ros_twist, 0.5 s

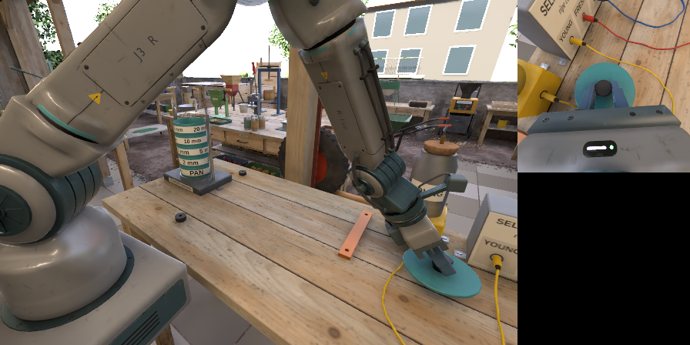R 437 -508 73, 20 -62 -76, -96 -29 -1, 29. Base. Camera -32 -388 408, 79 47 -40, 50 -86 -1

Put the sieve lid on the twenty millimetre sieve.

twist: {linear: {x: 0.032, y: 0.221, z: 0.088}, angular: {x: -0.01, y: 0.01, z: 0.35}}
gripper: {position: 0.000}
cmd_vel: {linear: {x: 0.000, y: 0.000}, angular: {z: 0.000}}
